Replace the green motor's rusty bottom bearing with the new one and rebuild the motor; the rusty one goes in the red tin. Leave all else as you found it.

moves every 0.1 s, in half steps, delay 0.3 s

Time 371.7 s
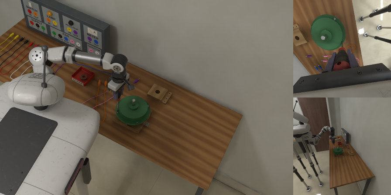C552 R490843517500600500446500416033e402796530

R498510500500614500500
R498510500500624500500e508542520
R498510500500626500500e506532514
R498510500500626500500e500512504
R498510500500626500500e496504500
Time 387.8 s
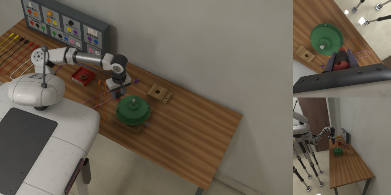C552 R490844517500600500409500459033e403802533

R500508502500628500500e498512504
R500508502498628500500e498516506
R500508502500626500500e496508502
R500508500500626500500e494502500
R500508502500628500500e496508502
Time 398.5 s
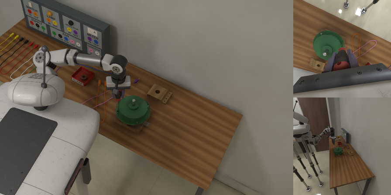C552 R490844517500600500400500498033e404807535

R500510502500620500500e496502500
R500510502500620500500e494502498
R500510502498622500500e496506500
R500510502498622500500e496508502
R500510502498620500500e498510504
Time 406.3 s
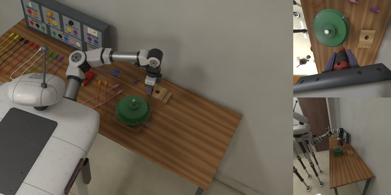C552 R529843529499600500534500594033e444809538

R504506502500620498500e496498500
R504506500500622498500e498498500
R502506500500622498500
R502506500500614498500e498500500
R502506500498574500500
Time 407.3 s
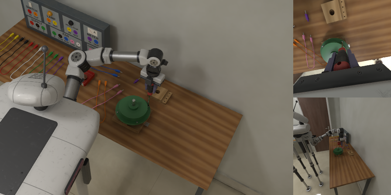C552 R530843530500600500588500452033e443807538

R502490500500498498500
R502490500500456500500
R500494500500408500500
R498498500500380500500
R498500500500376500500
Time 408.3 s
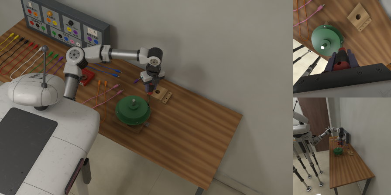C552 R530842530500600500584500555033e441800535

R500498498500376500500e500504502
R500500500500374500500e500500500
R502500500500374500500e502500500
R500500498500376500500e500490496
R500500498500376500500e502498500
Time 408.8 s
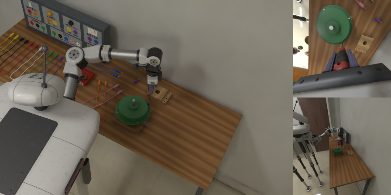C552 R530842529500600500487500599033e441799535

R500500500500374500500e502496498
R502500500500374500500e504506502
R502498500500376500500e502498498
R502498500500376500500e504500500
R500500500498374500500e500492496
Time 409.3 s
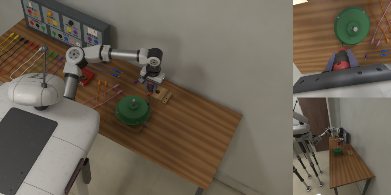C552 R530842529500600500405500531033e441799535

R500500500498378500500e502504502
R500502502500396502500e502504502
R500504502500418502500
R500512500500452500500
R500514500500488500500
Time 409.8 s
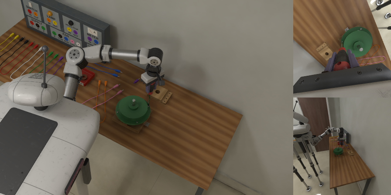C552 R530842529500600500429500430033e441799535

R500512500500528498500
R500510500500560500500
R500510500500592500500
R500508502500614500500
R500508502500624500500
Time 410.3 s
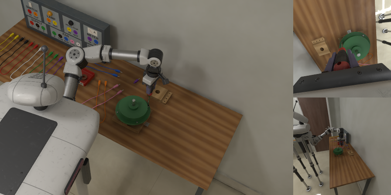C552 R530843529500600500440500420033e441799535

R500508502500626498500
R500508502500626498500
R500508502500626498500
R500508502502626498500e500518506
R500508502502628498500e494500500
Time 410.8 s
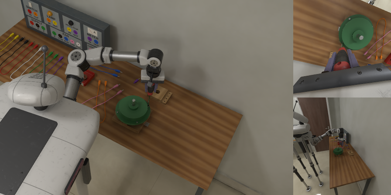C552 R530843529499600500400499508033e443806537

R500508502500628498500
R502508502500626498500e496500500
R502508502500626498500e496502502
R502508502500626498500e496504502
R502508502500628498500e496504502
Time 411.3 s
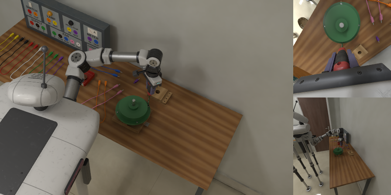C552 R529844529500600500463500593033e443809538

R502508502500628498500e498506502
R502508502500626498500e496498500
R504508502500626498500e498500500
R504508502500626498500e502512504
R504508500500628498500e500504502
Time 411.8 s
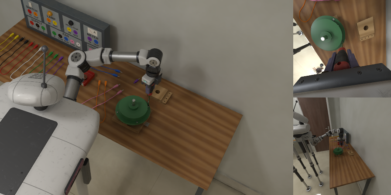C552 R529844529500600500567500574033e443808538

R504508500500628498500e500506502
R502508500500618498500e500506502
R502506500500578498500e500504502
hold
hold
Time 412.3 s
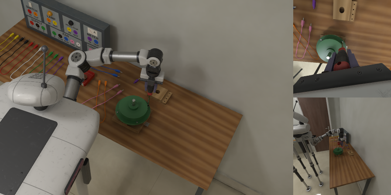C552 R530844530500600500596500473033e443808538

hold
R502498500500506500500
R502490500500500500500
R500490500500456500500
R500494500500408498500
R500498500498382498500
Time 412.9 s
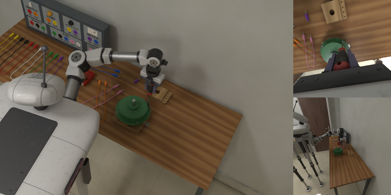C552 R530844530500600500587500451033e444808538

R498498500498376500500
R498500500498374500500
R498500500500376500500e494476490
R500500498500376500500e498488494
R500500498500376500500e502502500
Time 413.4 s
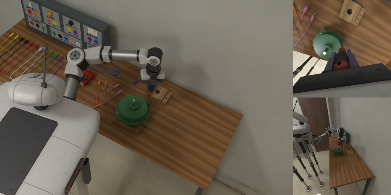C552 R530842530500600500597500524033e442802536

R500500498500374500500e502498500
R500500498500374500500e502500500
R500498498500376500500e502498498
R500500500498376500500e502506502
R500500500498374500500e502500500
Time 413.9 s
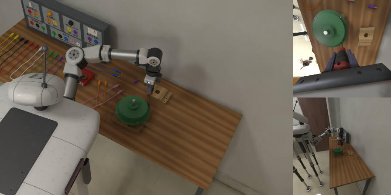C552 R530842529500600500520500598033e441799535

R502500500500374500500e502504502
R502500498500376500500e502500500
R502500500500376500500e502492496
R500500500500374500500e502496498
R500498500500374500500e502500500
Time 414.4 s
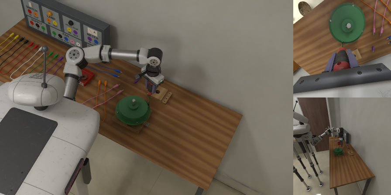C552 R530842529500600500421500561033e441800535

R500498500500376500500e502502502
R500500502498378502500
R502502500498396500500
R500504500500418500500
R500510500500454500500
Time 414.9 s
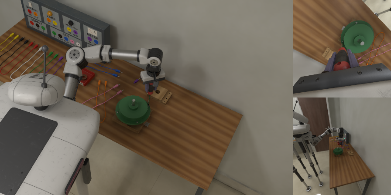C552 R530842529500600501410500455033e441799535

R500514502500488500500
R500512500500526500500e502520508
R500510500500558500500
R500510500500592500500
R500508502500614498500
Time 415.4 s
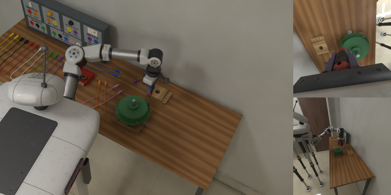C552 R530844529499600500450499413033e441795533

R500508502500624498500
R500508502500626498500
R500508500500626498500e502526510
R500508502502626498500
R500508502500628498500
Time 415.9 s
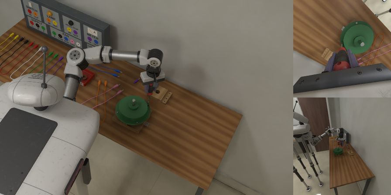C552 R530844529499600500403499475033e442802536

R502508502500628498500
R502508502500626498500e498508504
R502508502500626498500e496508504
R502508502500626498500e492498500
R502508502500626498500e494500500
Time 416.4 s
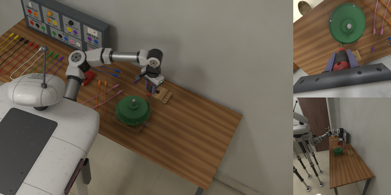C552 R530844529499600500435500576033e444809538

R502508502500626498500e496510504
R502508502500628498500e496504502
R502508502500628498500e498506502
R502508502498626498500e496500500
R504508502500626498500e498504502
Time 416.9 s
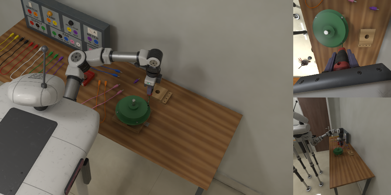C552 R529844529499600500538500592033e443809538

R504508500500626498500e502512504
R504508500500628498500e500500500
R504508500498620498500e498500500
R502506500498578498500e498506502
hold
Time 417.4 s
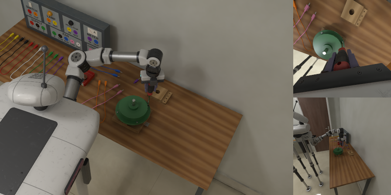C552 R530844530500600500600500506033e443809538

hold
hold
R502498500500506500500
R502490500500500500500
R500490500500456498500
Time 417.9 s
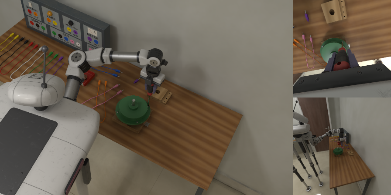C552 R530844530500600500588500452033e443808538

R498494500500408498500
R498498500500382500500
R500498500498376500500
R500500500498374500500
R498500500500374500500e494478492
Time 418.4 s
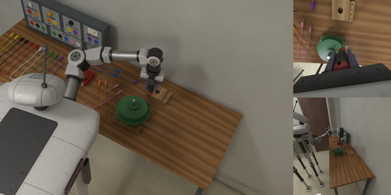C552 R530843530500600500600500491033e443806537

R498498498500376500500e498490496
R500500498500376500500e498494498
R500500498500376500500e500500500
R500500498500376500500e500498500
R500500498500374500500e502502500
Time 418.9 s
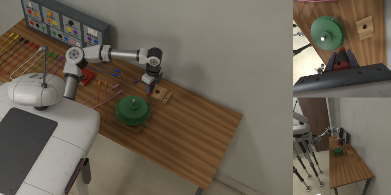C552 R530842529500600500552500586033e441799535

R500500500500374500500e502498498
R502500500500376500500e502504502
R502498500500376500500e502498500
R500500498500374500500e502504502
R500500500500374500500e502500500
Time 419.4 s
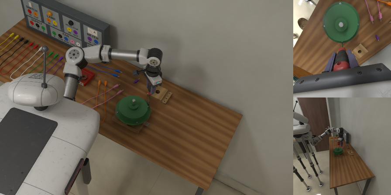C552 R530842529500600500445500584033e441799535

R502500500498376500500e502502500
R502500500500376500500e500492496
R500500500500374500500e502502500
R500498500500378500500
R500502502498396500500e498486494
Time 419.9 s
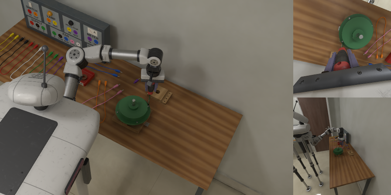C552 R530842529500600500401500488033e441799535

R500504502500418500500
R500510500500452500500
R500514500500488500500
R502512500500528500500
R502510500500560500500
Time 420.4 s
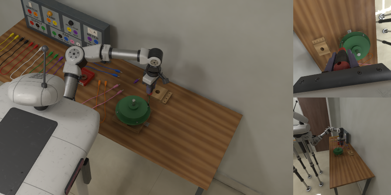C552 R530843529500600500449500414033e441796534

R500510500500592500500
R500508500500614498500
R500508502500624498500e504544518
R500508502500626498500e502532512
R500508502500626498500
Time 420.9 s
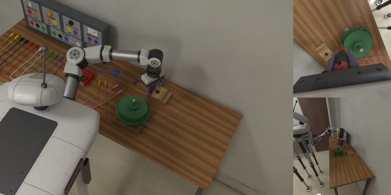C552 R530844529499600500416499445033e442799535

R500508502500626498500
R500508502500626498500
R500508502500626498500e498516506
R500508502500626498500e496508504
R502508502500626498500e498516506
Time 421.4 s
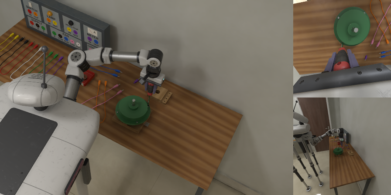C552 R530844529499600500413499550033e443806538

R502508502500628498500e498504502
R502508502500628498500e496500500
R502508502500626498500e498512504
R502508502500626498500e496504502
R504508502500626498500e498504502
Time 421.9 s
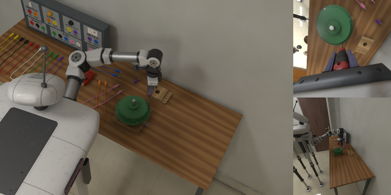C552 R529844529499600500507500600033e443809538

R502508502500628498500e496500500
R504508502500628498500e498500500
R504508502498626498500e500512504
R504508500500626500500e500500500
R504506500500618498500e500500500
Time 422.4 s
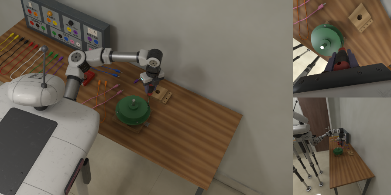C552 R530844529500600500592500538033e443809538

R502506500500578498500
hold
hold
hold
R502498500500506500500
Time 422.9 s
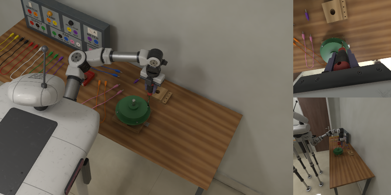C552 R530844530500600500588500453033e443808538

R502490500500500500500
R500490500500456498500
R498494500500408498500
R498498500498382500500
R500498500498376500500
R500500500500374500500
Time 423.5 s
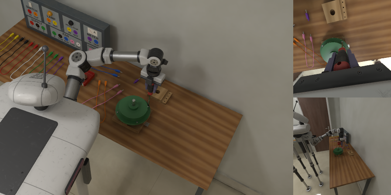C552 R530843530500600500592500462033e443807538

R498500500500376500500
R498500500500376500500e496490496
R500498498500376500500e500500500
R500500498500374500500e502506502
R500500498500374500500e500498500
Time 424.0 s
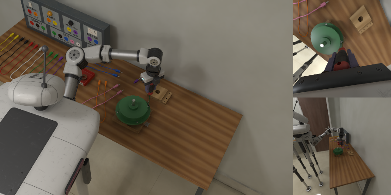C552 R530843530500600500577500564033e441799535

R500500498500376500500e502502502
R500500498500376500500e502498500
R502500498500376500500e502504500
R502500500500374500500e502500498
R502500500500374500500e502506502
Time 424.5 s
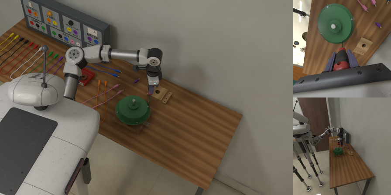C552 R530842529500600500476500597033e441799535

R500498500500374500500
R500498500500376500500e500498500
R500498500500376500500e500496498
R502500500500376500500e502508502
R502500502500378500500
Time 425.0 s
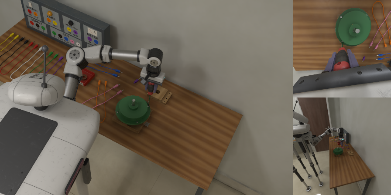C552 R530843529500600500402500521033e441799535

R502502500500394500500e498488494
R500504502500418500500
R498512500498454500500
R500516500498486500500
R500512500500526500500
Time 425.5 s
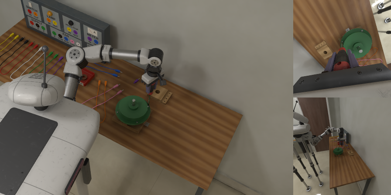C552 R530843529500600500434500425033e442797534

R500510500500560500500
R500510500500592500500
R500508500500614500500
R500508500500624498500
R500508502500626498500e500528512
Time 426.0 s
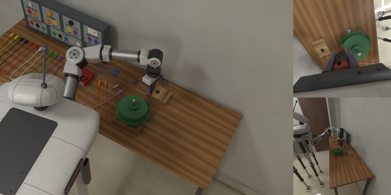C552 R530844529499600500435500424033e441798534

R500508502500628498500
R500508502500628498500
R500508502500626498500
R500508502500626498500e500518506
R502508502500626498500e496506502
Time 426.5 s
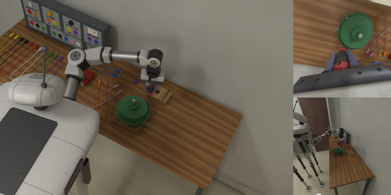C552 R530844529499600500402499519033e443805537

R502508502500626498500e498510504
R502508502500628498500e496498500
R502508502500628498500e496504502
R502508502500626498500e496506502
R502508502500626498500e496504502
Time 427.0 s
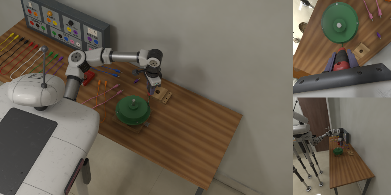C552 R529844529499600500473500596033e443809538

R502508502500628498500e500512504
R504508502500628498500e498506502
R504508502500626498500e500502500
R504508500500626498500e502508502
R504506500500626498500e498504502
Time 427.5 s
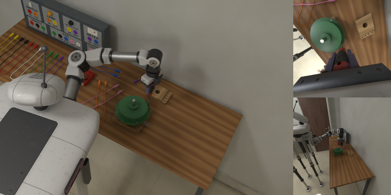C552 R529844529500600500575500567033e443809539

R504506500500620500500e500504502
R502506500498578498500
R502506500500532498500
hold
R502506500500502500500
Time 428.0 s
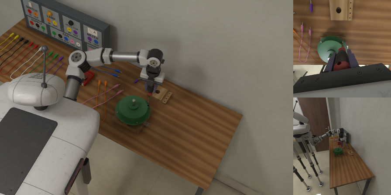C552 R530844530500600500593500464033e444809538

hold
hold
R500498500500506498500
R500490500500500498500
R500490500500456500500
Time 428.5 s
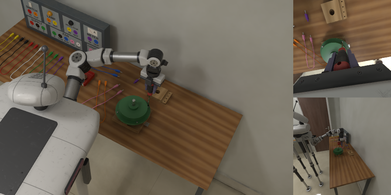C552 R530844530499600500588501452033e444809539

R500494500500408500500
R500498500500382500500
R500498500500376498500
R498500500500374500500
R498500500498374500500
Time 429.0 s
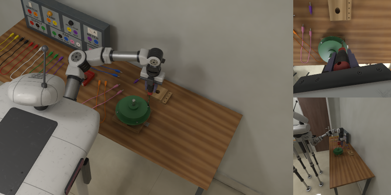C552 R530843530500600500598500480033e443807538

R500500498498376500500e496486494
R500498498500376500500e498492496
R500500498500376500500e500504502
R500500498500374500500e500500500
R500500498500374500500e502504502
